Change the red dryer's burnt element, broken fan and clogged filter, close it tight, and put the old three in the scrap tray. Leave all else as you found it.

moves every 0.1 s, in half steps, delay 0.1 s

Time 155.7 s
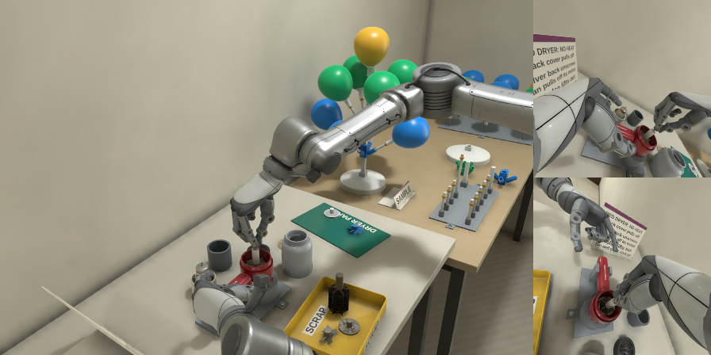C528 R486647459500600500408500460000t518545634i526555636m507553635r489543568e590583505 L476647428527534590596500472055t511498634i516400635m506453580r489456571e517646293

Rr500501498
R504498501
hold
Rt500503500
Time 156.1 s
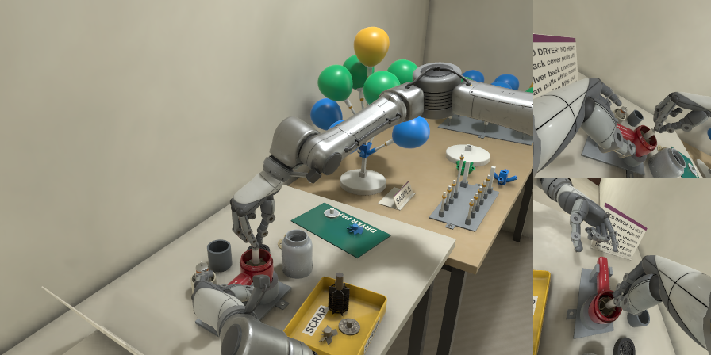C528 R486647459500600500408500460000t518544633i526555635m507553635r489544565e590583505 L476647427527534590596500472055t511498634i516400635m506453580r489456571e517646293

Rt500503500
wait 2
R504498502
hold
Ri499497499
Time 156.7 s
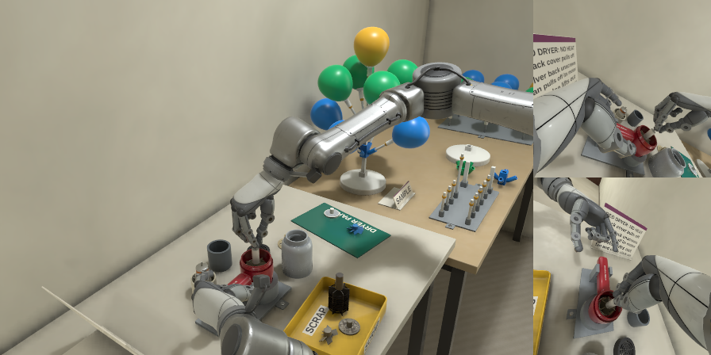C528 R486647459500600500409500460000t518545634i526555636m507554635r489544565e590583505 L476647427527534590596500472055t511498634i516400635m506453580r489456571e517646293

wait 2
R504500501
R502506500
R502510502
R502510502
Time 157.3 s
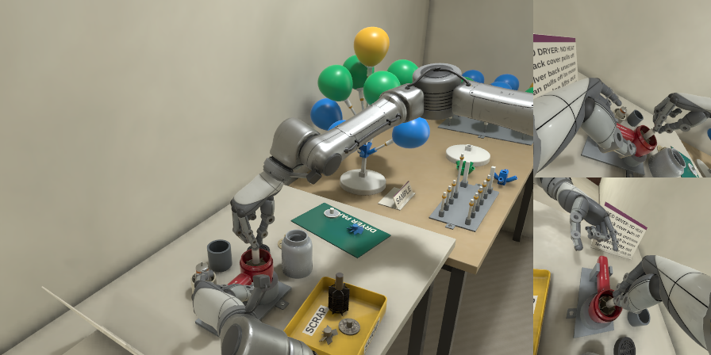C528 R486648459500600500408500460000t518545634i526555636m507554635r489544565e590583505 L476647427527534590596500472055t511498634i516400635m506453580r489456571e517646293

R502508500
R502510498
R504510501
R504510501t500505498i499496498m500498499r500500501
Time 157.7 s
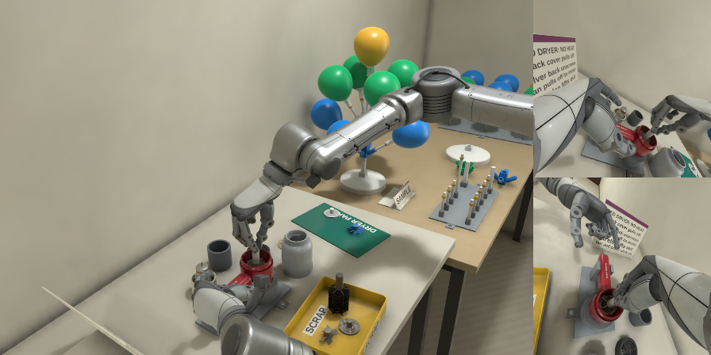C528 R486650459500600500409500460000t518545634i526555636m506553634r489544565e590585505 L476647427527534590596500472055t511498634i516400635m506453580r489456571e517646293

R504514501t502518492i497490496m499493496
R504516501t503528486i495484493m499488493r500501499
R504514502t503524489i495484494m499490495r500501498
R502514502t502523489r500501497
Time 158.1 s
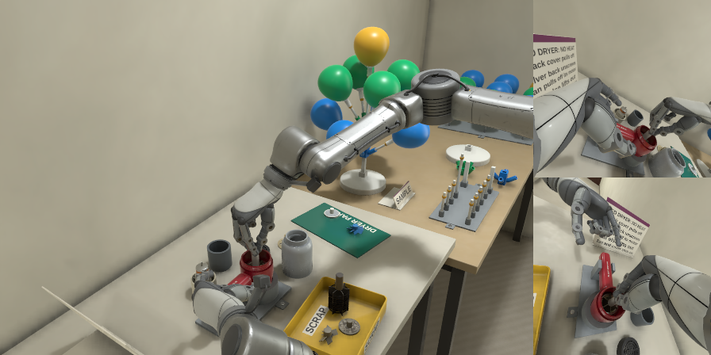C528 R486652459500600500409500460000t518548633i523557636m505546631r489545564e589587505 L476647427527534590596500472055t511498634i516400635m506453580r489456571e517646293

R502514502t501517493i499484494m501498500
R501516504t501512495i503487495m501502501
R501516504t500507498i503490497m501504502r500499501e495504495
R504514502t500504499i500493498m501505502r500499503
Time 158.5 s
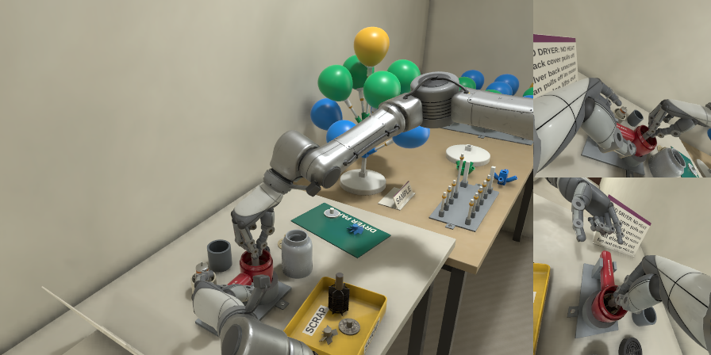C528 R486654459500600500409500460000t518547633i525554636m506547632r489546562e589588505 L476647427527534590596500472055t511498634i516400635m506453580r489456571e517646293

R504518502t500505498i499494498m500503502
R504522502t500506497i498493497m500502501
R504528502t500507498i498491497m500501501r500500501
R502530502t500508498i497491497
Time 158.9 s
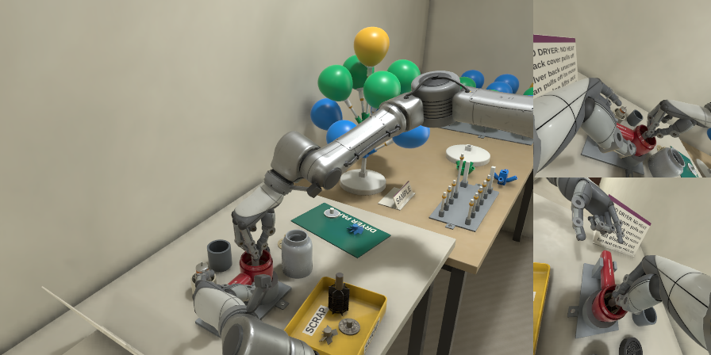C528 R486655459499600500409499460000t518547632i527555636m506548632r489545565e589587504 L477646427526534590596500472055t511498634i516400635m506453580r489456571e518646293

Rt500509497m500500501
Rt500510497i496490497m500499500
Rt501511496i496490496m500499499r500500499
Rt501512496i496489496
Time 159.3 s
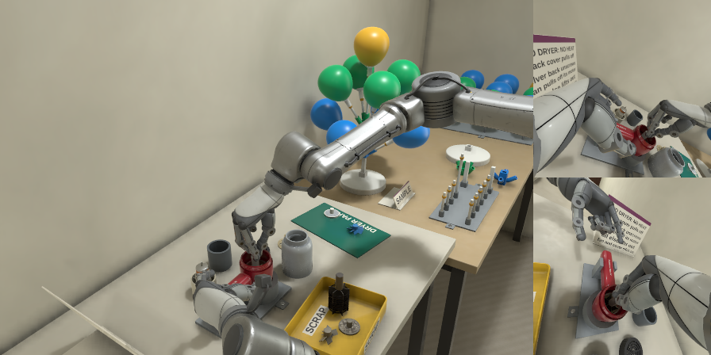C528 R486655459499600500409499460000t518548633i527555636m506548632r489545565e589588504 L477646427526534590596500472055t511498634i516400635m506453580r489456571e518646293

Rt501513495m500499499
R501522504t501511496i496489496m500500499
R502506502t499501499i498498499m501508502r500500502
R503482506t498488501i501510500m501519503r500499505
R508454515t497482502i500515501m501521504r500499506
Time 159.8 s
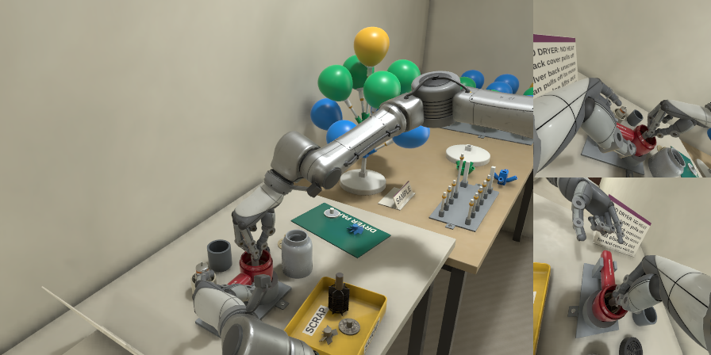C528 R486654459500600500409500460000t518548633i526555636m506549631r489545565e589587504 L476647427526534590596500472055t511498634i516400635m506453580r489456571e518646293

R518444533i500514500m501518504
R533470561i499510499m500508501
R542502584e546494532
R542518596
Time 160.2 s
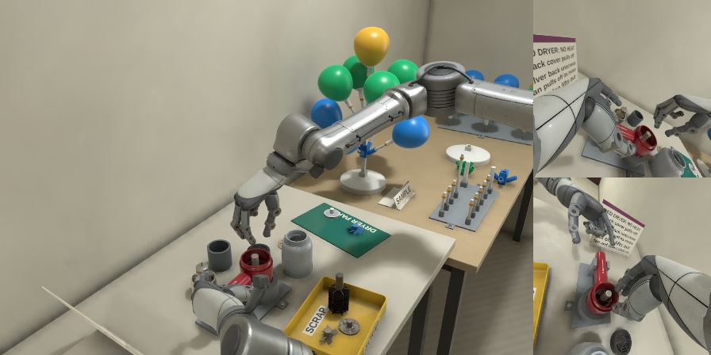C528 R490647469500600500408500460024t515531635i526571636m507571635r489544571e597582510 L476646427526534590596500472055t511498634i516400635m506453580r489456571e518646293

R540520596
R540522594
R541522592
R541530590
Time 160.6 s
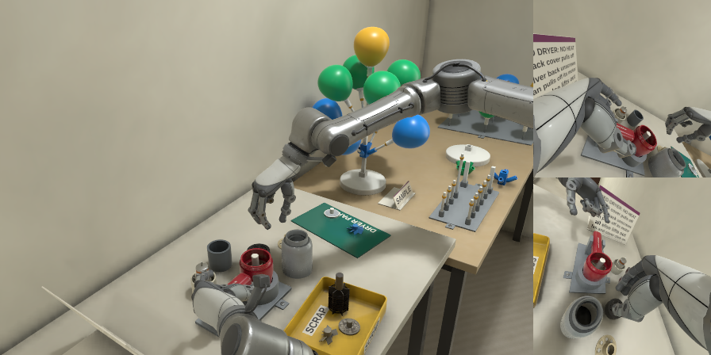C528 R499652490500600500409500460025t515530635i526572635m507572635r489544571e608585517 L476647427527534590596500472055t511498634i516400635m506453580r489456571e518646293

R536544579
R525564558e510536503
R516570536e496538498
R508558515e491534495
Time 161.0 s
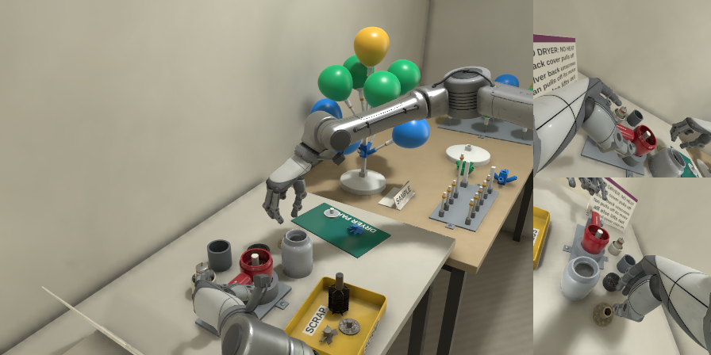C528 R505663505500600500409500460025t515530635i526572635m507572635r489544571e612592518 L476647427526534590596500472055t511498634i516400635m506453580r489456571e518646293

R506536503
R504514499
hold
hold
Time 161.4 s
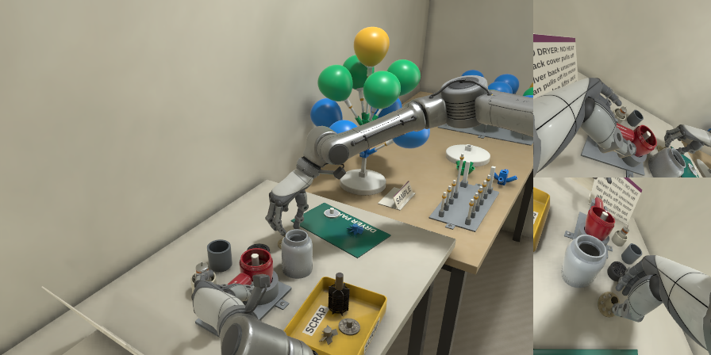C528 R506670506500600500409500460025t515530635i526572635m507572635r489544571e612594518 L476647427527534590596500472055t511498634i516400635m506453580r489456571e517646293

hold
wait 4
R502500498
hold
R502498498
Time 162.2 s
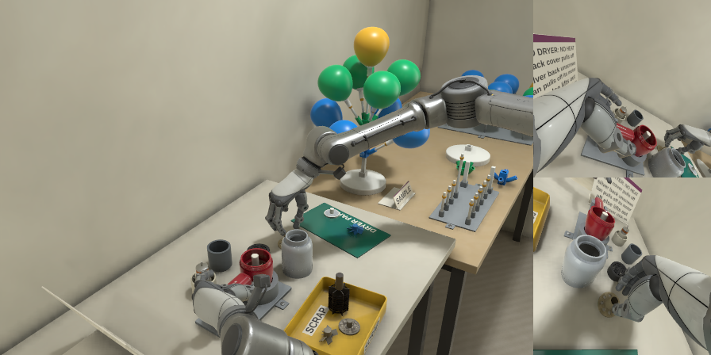C528 R505670506500600500408500460025t515530635i526572635m507572635r489544571e612595518 L476647427527534590596500472055t511498634i516400635m506453580r489456571e517646293

hold
hold
R500512498
R500524498t500497500i500503500m500503500
R502528498
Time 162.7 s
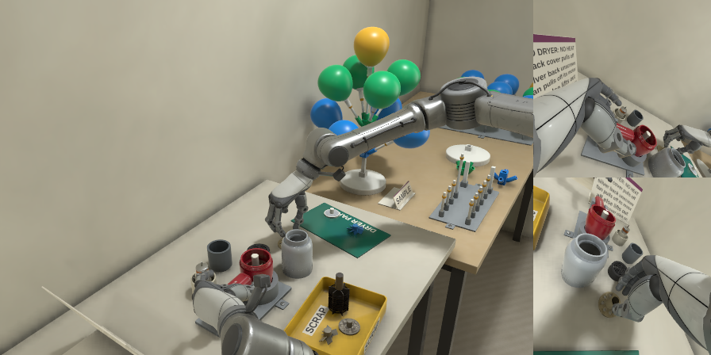C528 R505673506500600500409500460026t515530635i526573635m507572635r489544571e612596518 L476647427526534590596500472055t511498634i516400635m506453580r489456571e517646293

R502524500i500502500
R504514501
hold
R502498498
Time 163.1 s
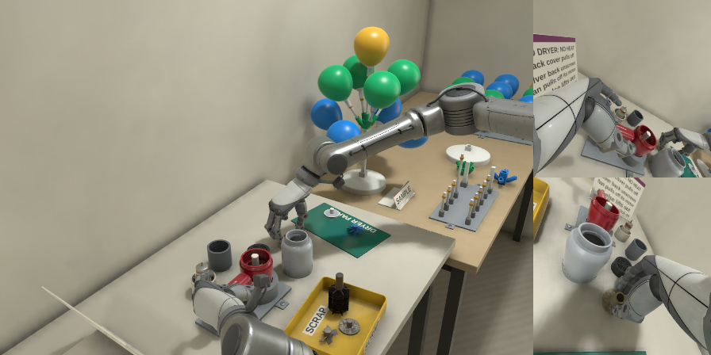C528 R505677506500600500408500460031t515527635i526575635m507574635r489544571e611598517 L476647427527534590596500472055t511498634i516400635m506453580r489456571e517646293

hold
Rt501503500i500498500m500498500
Rt501507500i500495500m500495500
Ri500495500
Rt501505500i500495500m500495500
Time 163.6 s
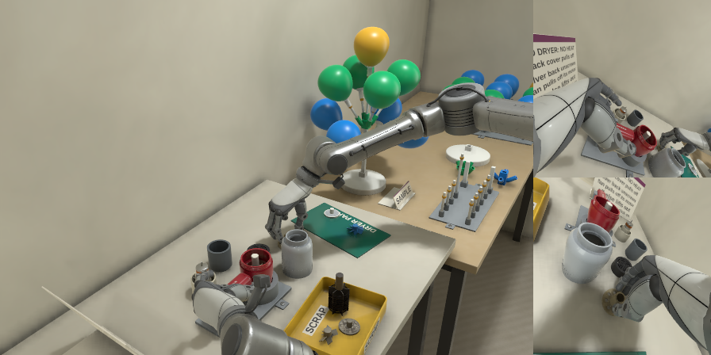C528 R505677506500600500408500460021t516533635i526571635m507570635r489544571e611599517 L476647427527534590596500472055t511498634i516400635m506453580r489456571e517646293

Rt501505500i500495500m500495500
Rt500501500i500495500m500498500
Rt500502499i500499499
Rt501508498i499498499m500497499r500500499
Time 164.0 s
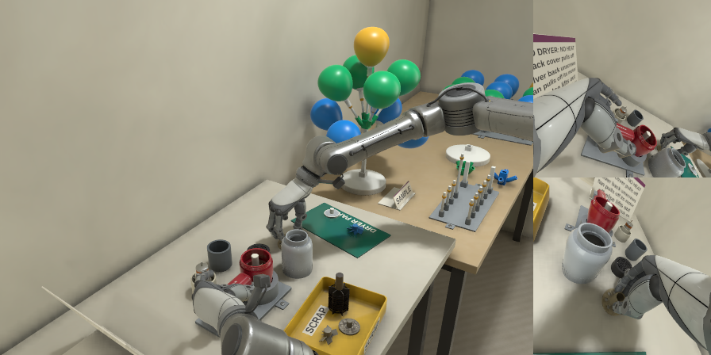C528 R505676506500600500408500460018t516533635i526567636m507568636r489544571e611599517 L476647427527534590596500472055t511498634i516400635m506453580r489456571e517646293

Rt502514496i499496499m499494498r500500497
Rt502516495i499493498m499493497
R502494498t501515496r500500497
R502478498t501514496i499492498m500492497r500500497
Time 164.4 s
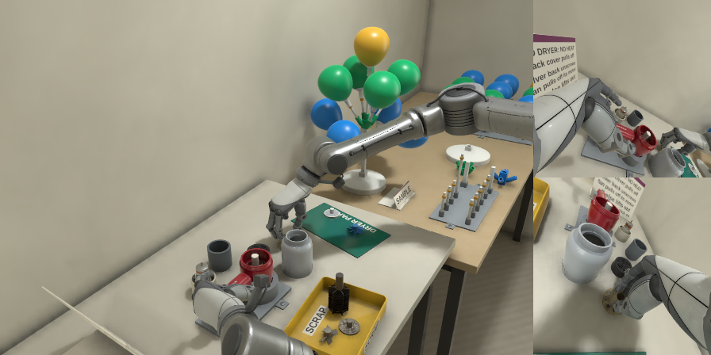C528 R505676506500600500409500460015t516536634i526568635m506568635r489544568e611598517 L476647427527534590596500472055t511498634i516400635m506453580r489456571e517646293

R502456498t501514496r500500497
R502430498t501514496r500500497
R501408496t501514495r500501497e503446504
R494400481t501515495r500501497
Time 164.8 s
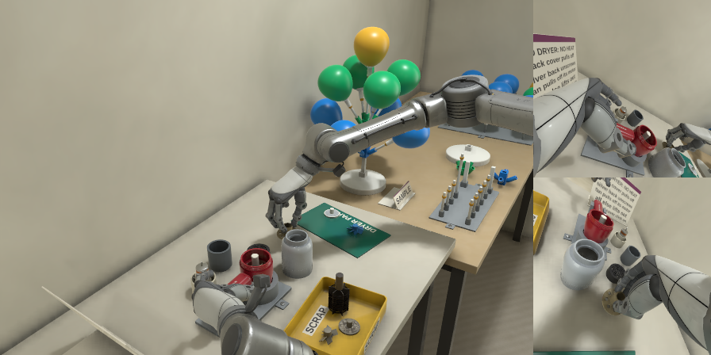C528 R505663505500600500408500460015t516536634i526567636m507568635r489544564e613591519 L476647427527534590596500472055t511498634i516400635m506453580r489456571e518646293

R487404462t501515495r500501497
R478430435t501514496
R469450415t501514496r500501498
R464472405t501514496e447480473
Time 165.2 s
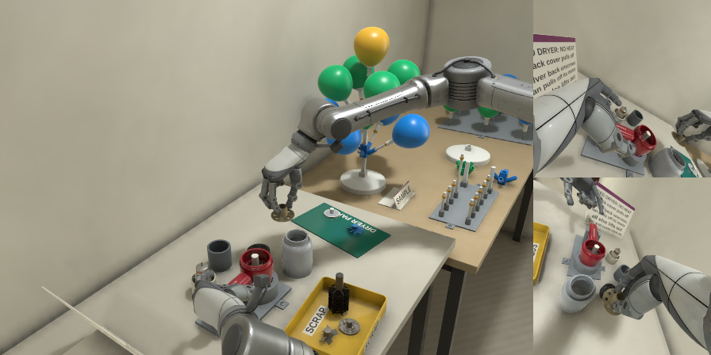C528 R500647493500600500408500460015t516536634i526567636m507568636r489545561e609582517 L476647427526534590596500472055t511498634i516400635m506453580r489456571e518646293

R460478400t501514496r500502499
R462482400t501515495
R464484401t501515495
R466494407t501515495
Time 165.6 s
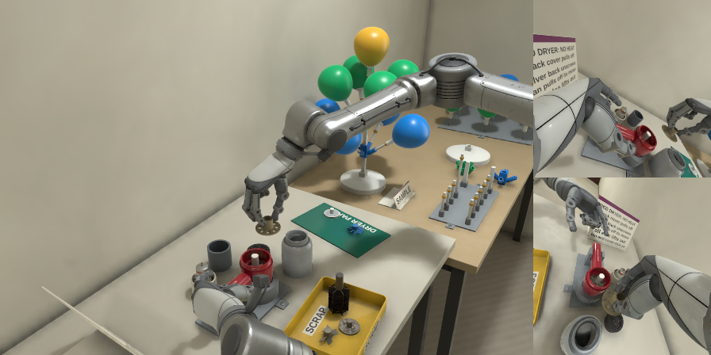C528 R492644474500600500408500460015t516536634i526567636m507568635r489547560e600579512 L476647427527534590596500472055t511498634i516400635m506453580r489456571e517646293

R468504417t500514496
R481520447t500514496
R495530477t500514496i498492497
R503522494t500514496e493514495
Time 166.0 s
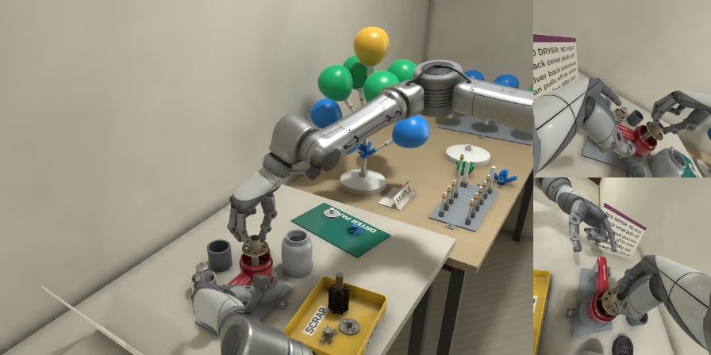C528 R486647459500600500408501460015t516535634i526567636m507567635r489547560e590583505 L476647427527534590596500472055t511498634i516400635m506453580r489456571e517646293

Rt500515495e496502498
Rt500515495i499493498
Rt500515495
Rt500515496
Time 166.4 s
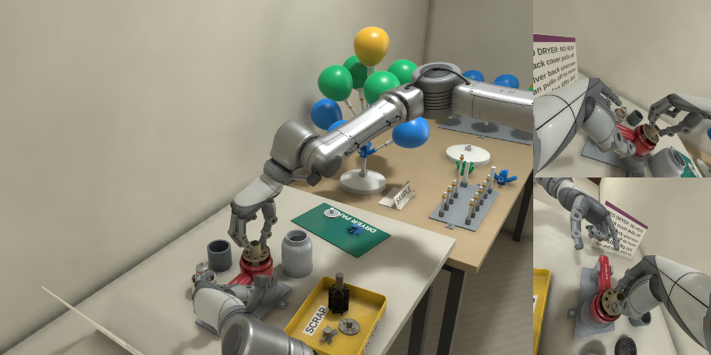C528 R486648459500600500408500460015t516535634i525567635m507567635r489547560e589583505 L476647427526534590596500472055t511498634i516400635m506453580r489456571e518646293

Rt500515496
Rt500514496
Rt500515495
Rt500515495
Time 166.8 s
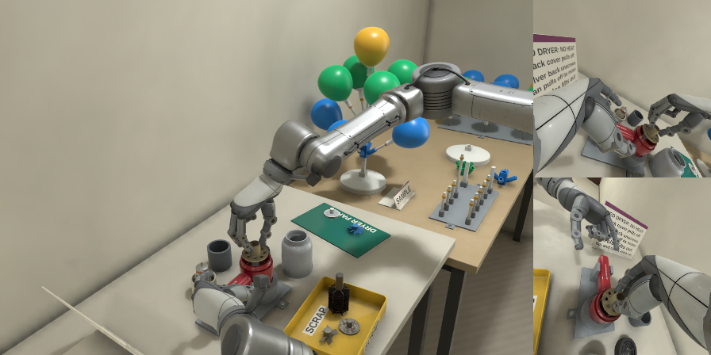C528 R486648459500600500408500460016t516535634i526567635m507567635r489547560e589583505 L476647427527534590596500472055t511498634i516400635m506453580r489456571e518646293

Rt500515495
R502500500t500514496
R502504502498500502500t500514496
R504508502t500514496
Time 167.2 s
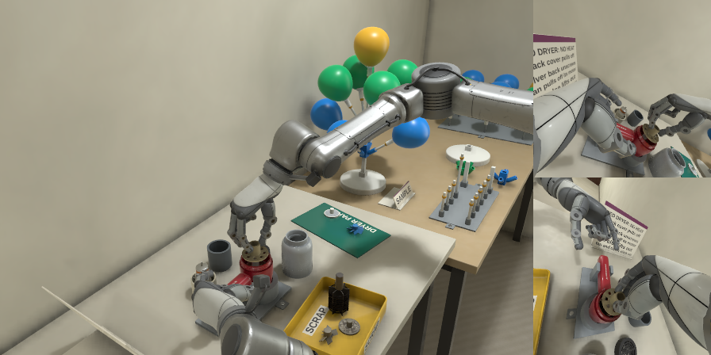C528 R486649459500600500409499460016t516535634i526567635m507567635r489547560e589583505 L476647427527534590596500472055t511498634i516400635m506453580r489456571e518646293

R504508501t500515496
R504508501t500515496
R504508501t500515496
R504510501t499515495
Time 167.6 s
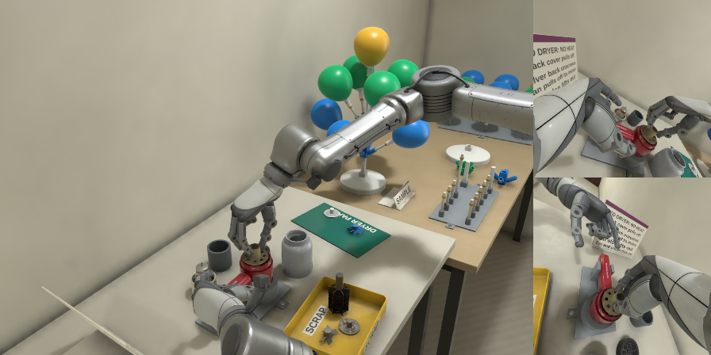C528 R486651459499600499409499460015t516535635i526567635m507567635r489547560e590585505 L476647427527534590596500472055t511498634i516400635m506453580r489456571e518646293

R502510500t499515495
R502510500t499515495
R504512501t499515495m500494498
R504514502t499515495
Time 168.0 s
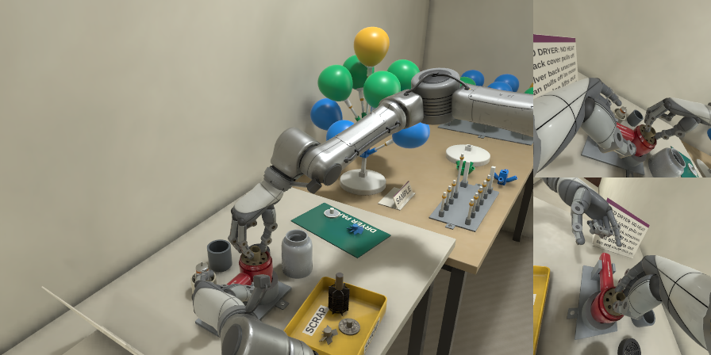C528 R486653459499600499409499460016t516534635i525566635m507567635r489547560e590586505 L476647427526534590596500472055t511498634i516400635m506453580r489456571e518646293

R502498500500500500500t499516495
R502496502t499516495
Rt499516495
Rt499516496
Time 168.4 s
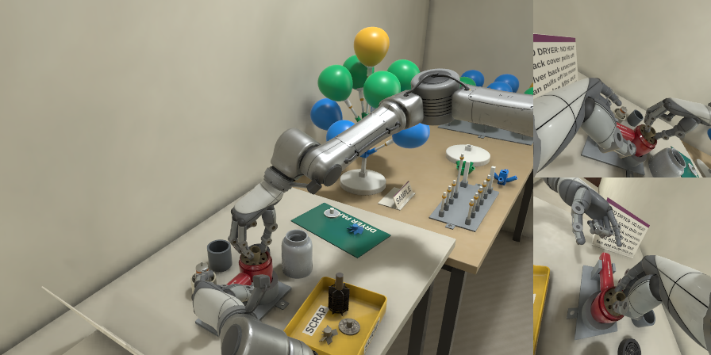C528 R486653459499600499409499460016t516535634i526566635m507567635r489547560e590586505 L476647427527534590596500472055t511498634i516400635m506453580r489456571e518646293

Rt499515496
Rt499515496
Rt499516495
R504494501t499516495
R504486501t499515495
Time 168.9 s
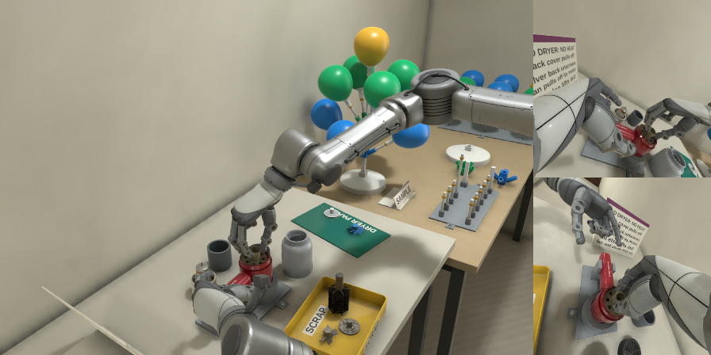C528 R486653459499600499409499460016t516535635i526566635m507567635r489547560e590586505 L476647427527534590596500472055t511498634i516400635m506453580r489456571e518646293

R502480500t499515495
R502478500t499515495
R502482500t499514496
Rt498512496i499494498m500494497
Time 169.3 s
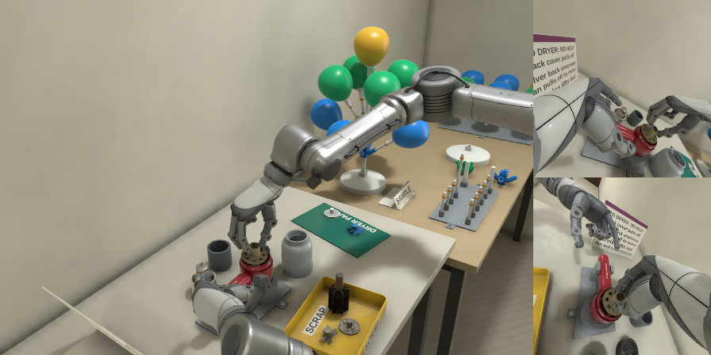C528 R486649460499600499409499460016t516535634i526567635m507567636r489547560e590584505 L476647427527534590596500472055t511498634i516400635m506453580r489456571e518646293

Rt498512496
Rt498512496
R504498499t498513496m500494498
Rt498513496
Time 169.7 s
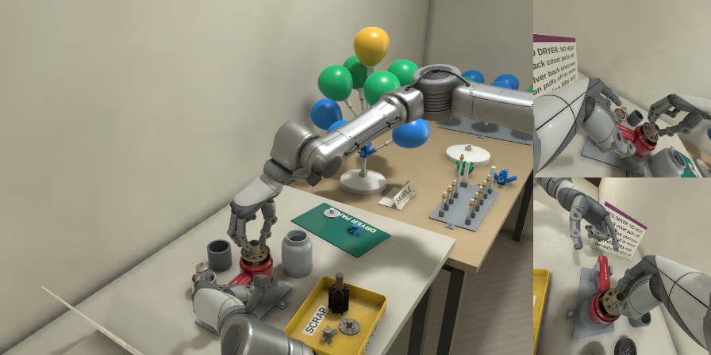C528 R486649459499600499409499460016t516535634i526567635m507567635r489547560e590584505 L476647427527534590596500472055t511498634i516400635m506453580r489456571e518646293

Rt498513496
Rt498513496
Rt498513496
R502498502497500496500t498513496
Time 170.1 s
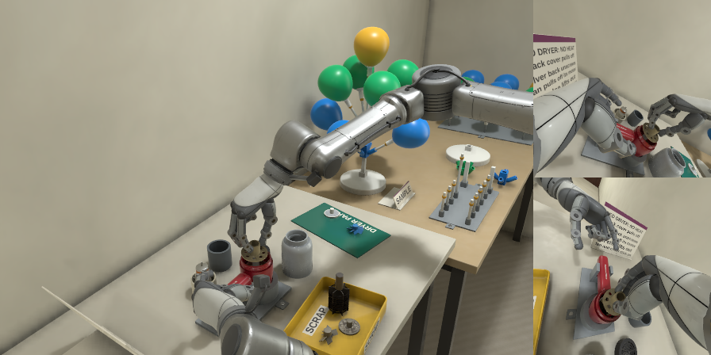C528 R486649459499600499409499460016t516535634i526567635m507568636r489547560e590584505 L476647427527534590596500472055t511498634i516400635m506453580r489456571e518646293

R502498502491500491500t498513496
R500498502489500491500t498513496
R502500502489500491500t498513496
R502498502493500493500t498513496
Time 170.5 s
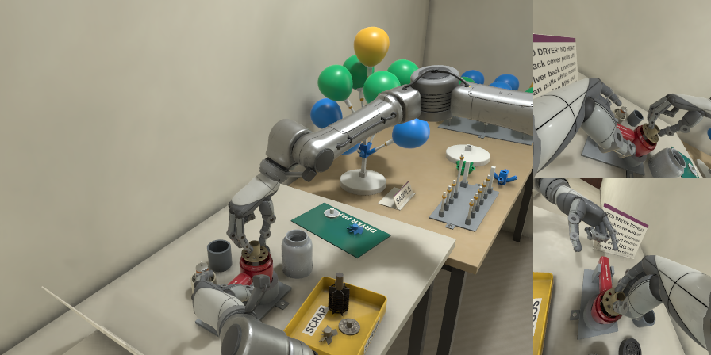C528 R486649459505600493409502460016t516535634i526567635m507568636r489547560e589584504 L476647427526534590596500472055t511498634i516400635m506453580r489456571e518646293

Rt498513496
Rt498512496
Rt498512496
R504498501t498512496
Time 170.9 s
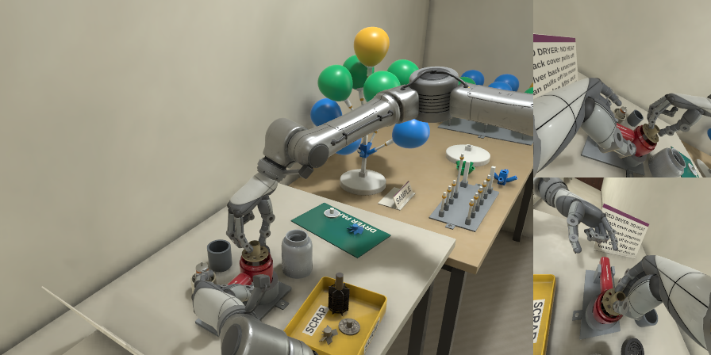C528 R486649459507599491409503459016t516535634i526567635m507568636r489547560e588584503 L476647427527534590596500472055t511498634i516400635m506453580r489456571e518646293

Rt498512497
Rt498512497
Rt498512497
Rt498513496
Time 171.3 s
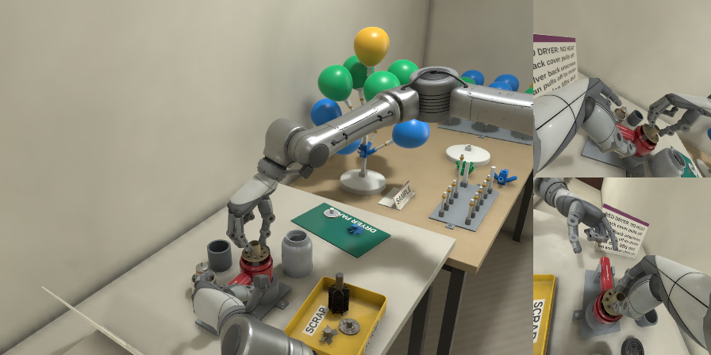C528 R486649460507599491409503459016t516535634i526567635m507567636r489547560e588584503 L476647427527534590596500472055t511498634i516400635m506453580r489456571e518646293

Rt498513496
Rt498513496
R504498501t498512496
Rt498512496
Rt498512496
R504498501t498512497
Rt498512497
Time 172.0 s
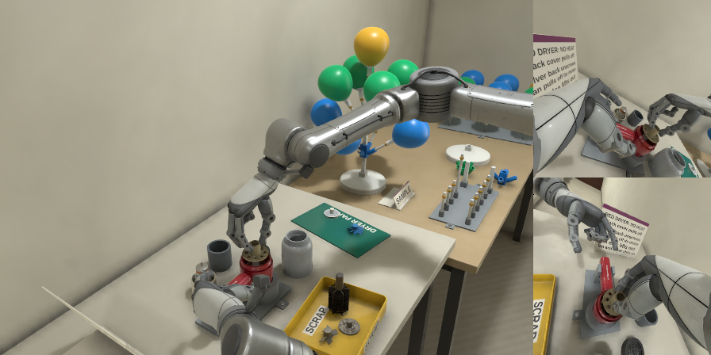C528 R486649460507599491409503459016t516535634i526567635m507567636r489547560e588584503 L476647427527534590596500472055t511498634i516400635m506453580r489456571e518646293

R504500501t498512497
R502504500500500502500t498513496
R502506500t498513496
R504508501t498513496
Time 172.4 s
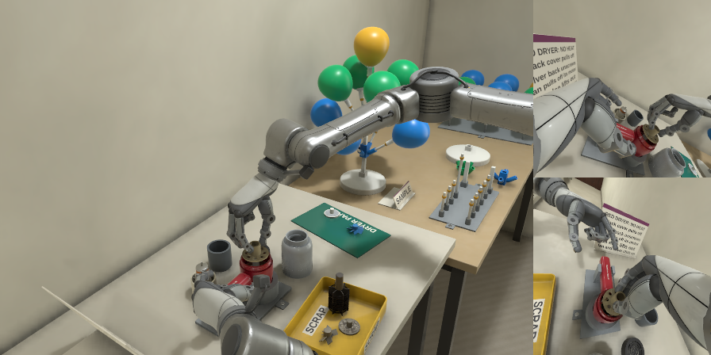C528 R486650460507599491409502459016t516535634i526567635m507567636r489547560e588585504 L476647427527534590596500472055t511498634i516400635m506453580r489456571e518646293

R504508501t498512496
R502508500t498512496
R502506500t498512496
R504508501t498512497
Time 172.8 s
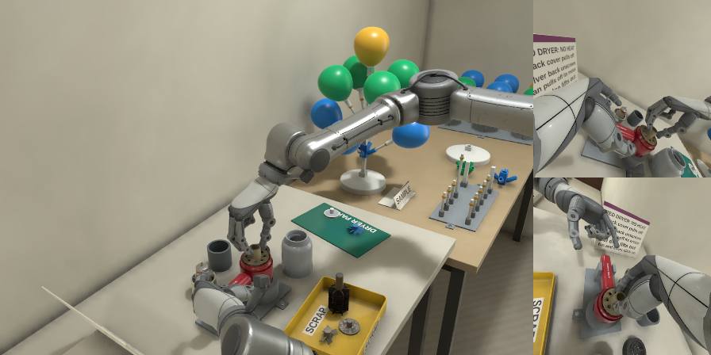C528 R486651460507599491409502459016t516535634i526567635m507567636r489547560e588586504 L476647427527534590596500472055t511498634i516400635m506453580r489456571e518646293

R504510501t498512497
R504510501t498512497
R502508500t498512496
R502508498t498512496
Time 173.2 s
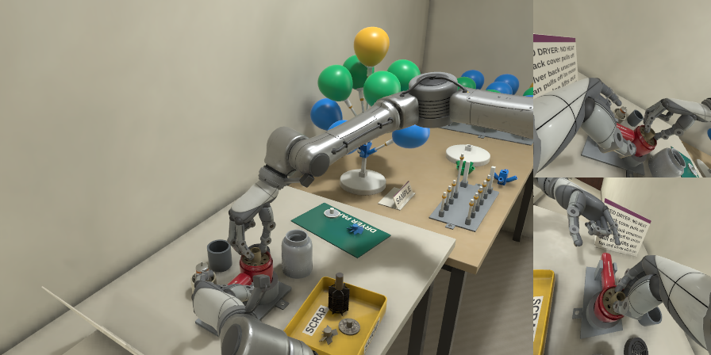C528 R486654460507599491409502459016t516535634i526567635m507567636r489547560e588588503 L476647427527534590596500472055t511498634i516400635m506453580r489456571e518646293

R504510499t498512496
R504510501t498512497
R504508501t498512497e495502495
R504508501t498512497
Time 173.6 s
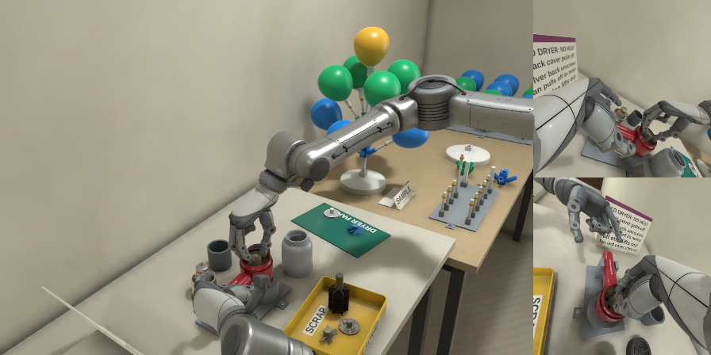C528 R486656460506599491409502459016t516535634i526567635m507567635r489547560e588589503 L476647427527534590596500472055t511498634i516400635m506453580r489456571e518645293

R504510501t498514496i499494498m499494497
R502498500500500500500t498515495m499494497
Rt498516495
Rt498515495
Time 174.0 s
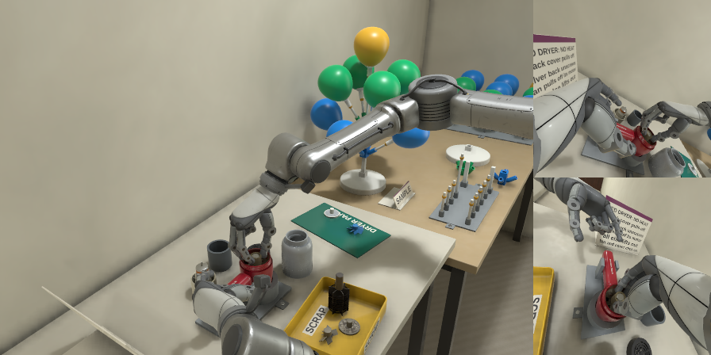C528 R486657460506599491409502459016t516534634i526566635m507567635r489547560e588589503 L476647427526534590596500472055t511498634i516400635m506453580r489456571e518645293

Rt498514496i499493498
Rt498514496
R504500501t498514496
Rt498514496i499494498
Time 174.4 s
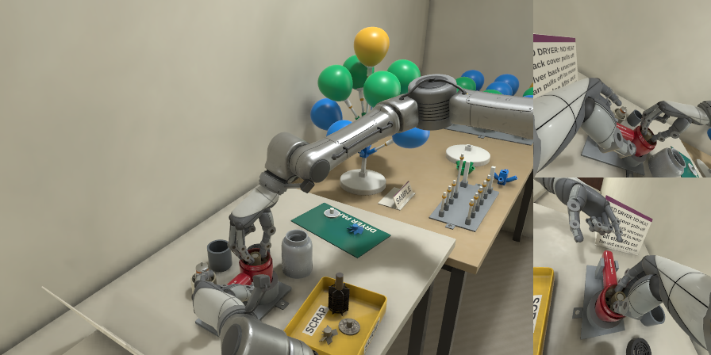C528 R486656460506599491409502459015t516535634i526566635m506567635r489547560e588589503 L476647427527534590596500472055t511498634i516400635m506453580r489456571e518645293

Rt499507498i499497499m500497499
Rt500500499i500501500m500501500
Rt500499500
Ri500501500m500501500
Rt500499500i500501500m500502500
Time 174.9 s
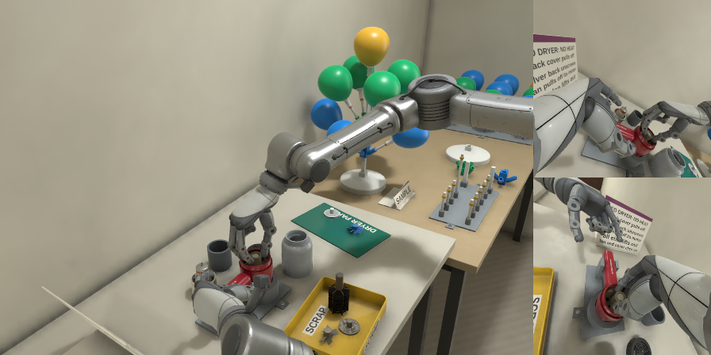C528 R486657460506599491409502459019t516533634i526568635m506567635r489547560e588589503 L476647427527534590596500472055t511498634i516400635m506453580r489456571e518645293

Rt500499500i500502500m500503500
Rt500497500i500503500m500505501
Rm500506501
Rt499496500i500501500m500506501
